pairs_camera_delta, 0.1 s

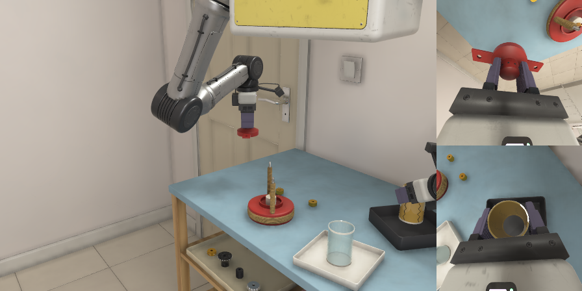R 502 126 1088, -20 26 94, 96 -11 24, 57. L 93 -73 1332, 3 94 33, -9 33 -94, 32. Base. Camera 598, -3 -94 -33

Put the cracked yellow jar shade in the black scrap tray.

R: position x=+1 y=+21 z=+6 rotation rx=-0.1 ry=+0.0 rz=-0.1 grip=-4 | L: position x=+0 y=+0 z=+0 grip=-8 | base forward=+0 left=+0 turn_left=+0.0
